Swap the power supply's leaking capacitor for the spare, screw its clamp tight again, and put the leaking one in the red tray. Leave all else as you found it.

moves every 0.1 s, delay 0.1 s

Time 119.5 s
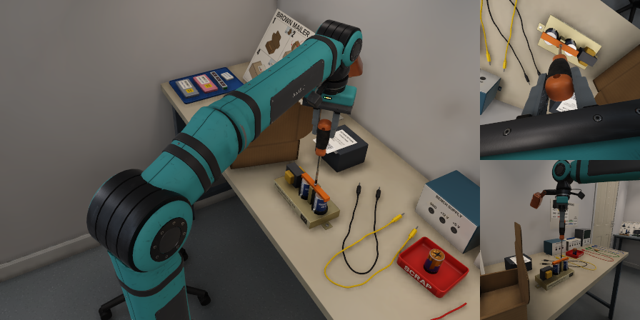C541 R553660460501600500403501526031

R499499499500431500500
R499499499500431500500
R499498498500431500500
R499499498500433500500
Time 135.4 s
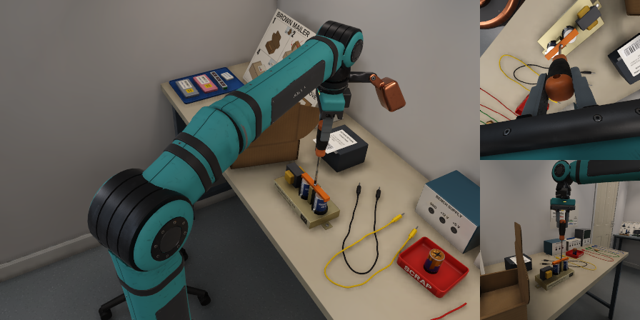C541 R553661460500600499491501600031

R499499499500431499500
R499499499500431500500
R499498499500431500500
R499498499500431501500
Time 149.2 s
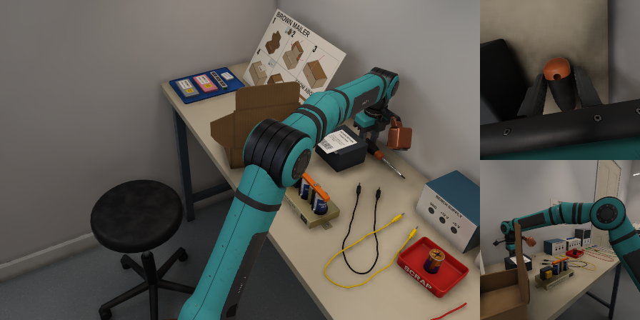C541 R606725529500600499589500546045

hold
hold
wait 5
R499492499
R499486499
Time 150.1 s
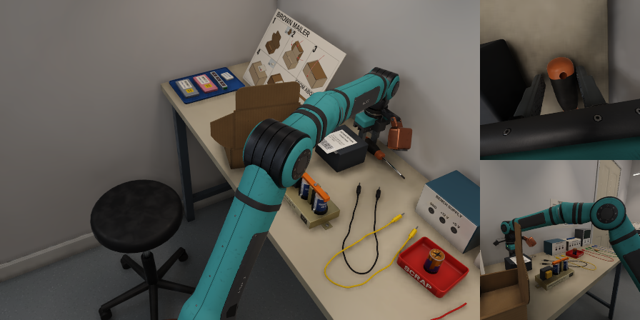C541 R606725529500600500589500546045

R499478499
R499475499
R499473499
R499472499
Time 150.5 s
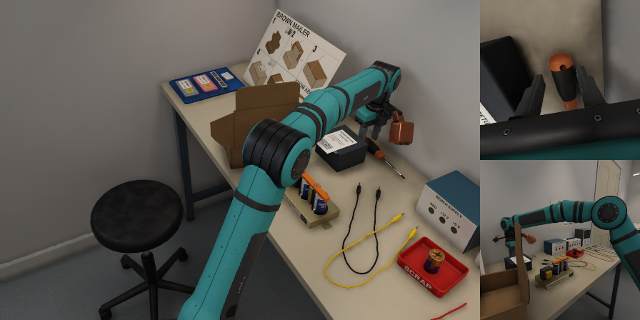C541 R606718529500600500589500546045

R499466499
R497460496
R491456486500501500500
R484456473500503500500
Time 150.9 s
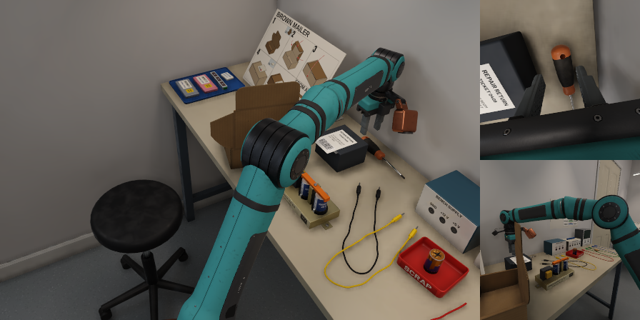C541 R606708528500600500589500546045

R476458458500505500500
R470461449500506500500
R467462443500506500500
R466463443500506500500
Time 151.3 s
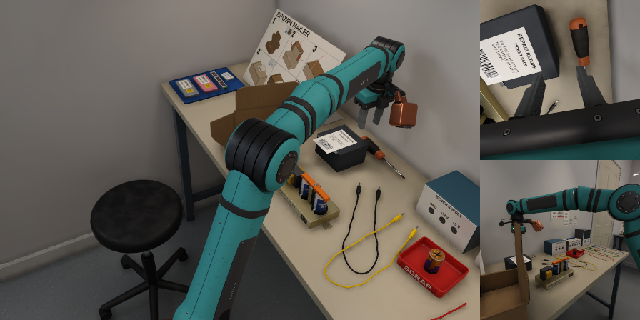C541 R598694515500600500591500541045

R469466446500506500500
R472470453500505500540
R479477464500504500540
R485484475500502500540
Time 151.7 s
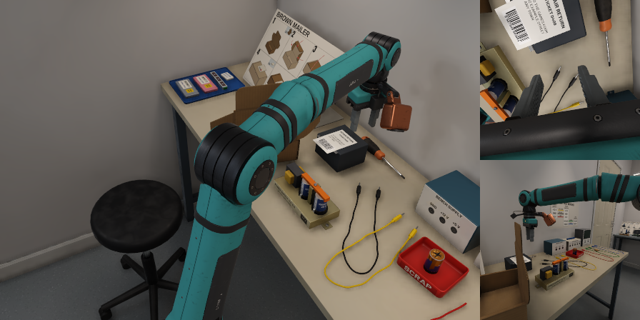C541 R588683498500600501594499535061

R492491487499501500539
R496495494
hold
hold
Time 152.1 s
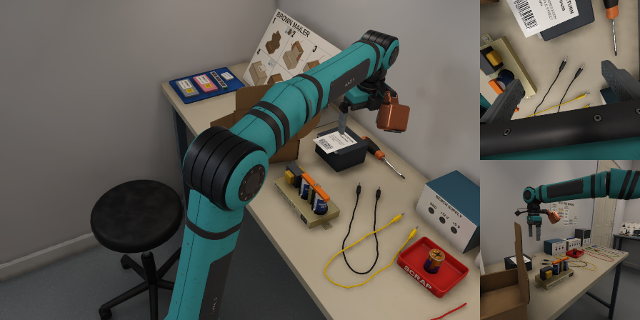C541 R586680493501600500594500534110

hold
hold
hold
hold
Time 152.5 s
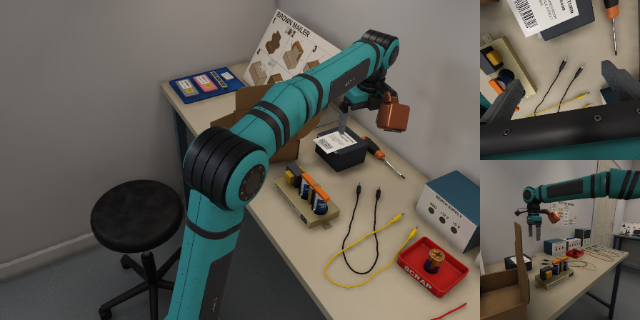C541 R586680493500600500594500534110

hold
hold
hold
hold
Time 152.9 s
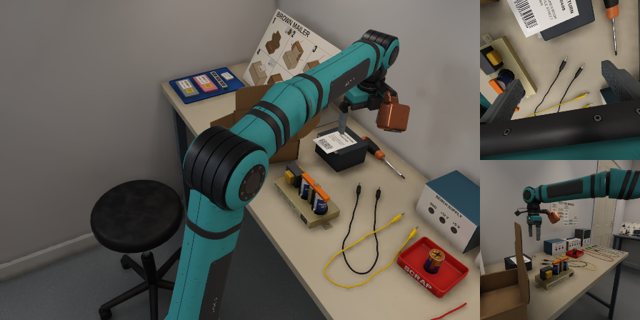C541 R586680493500600500594500534110

done
